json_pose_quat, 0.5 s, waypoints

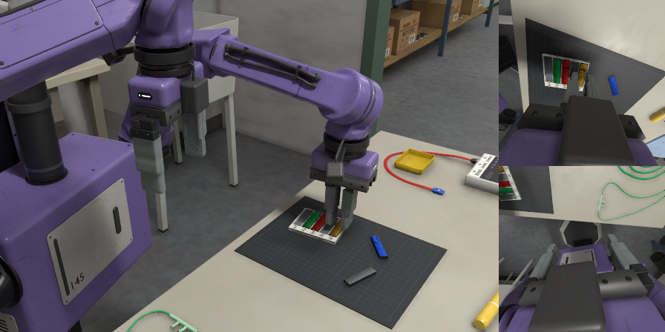R 353 -65 204, 0 0 -100, 0 -100 0, 94. L 527 147 31, 0 0 -100, 99 -13 0, 16. Base. Camera 661 -540 500, -35 81 -48, 92 39 -1
{"right": {"position": [0.353, -0.065, 0.204], "rotation": [0.000, -1.000, -0.001, 0.000], "gripper": 0.094}, "left": {"position": [0.527, 0.147, 0.031], "rotation": [0.000, -0.750, -0.661, 0.000], "gripper": 0.016}, "base": [0.000, 0.000, 0.000]}

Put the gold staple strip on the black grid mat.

{"left": {"position": [0.526, 0.148, 0.018], "rotation": [0.000, -0.751, -0.660, 0.000]}}
